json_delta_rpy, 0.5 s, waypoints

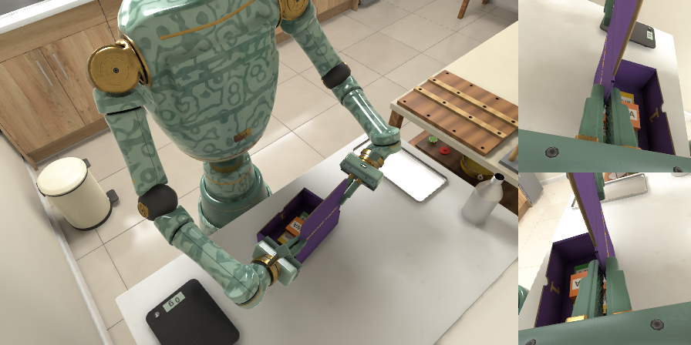R 464 -58 167, -19 91 -37, 98 18 -7, 5. L 432 114 166, 13 -92 -38, -98 -17 7, 5. Base. Camera 801 -361 1001, -54 33 -77, 59 80 -7

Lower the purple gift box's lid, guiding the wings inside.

{"right": {"position": {"x": -16.7, "y": -0.8, "z": -1.3}, "rotation": {"roll": 1.6, "pitch": -10.2, "yaw": -0.1}, "grip": 0.00}, "left": {"position": {"x": -15.7, "y": -4.8, "z": -1.4}, "rotation": {"roll": 1.4, "pitch": -9.8, "yaw": 0.1}, "grip": 0.00}, "base": {"forward": 0.1, "left": 0.0, "turn_left": 0.0}}
